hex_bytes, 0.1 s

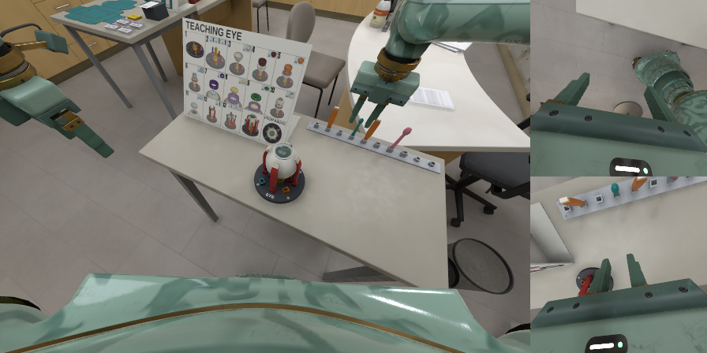R 245 311 358, -1 100 1, 90 2 -45, 29. L -348 258 238, 0 100 -1, 89 -1 -45, 96. Base. Camera 478, 0 86 52, 100 0 0

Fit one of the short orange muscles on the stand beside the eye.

91D8BC838800800800BC580080080080080080020A800800800
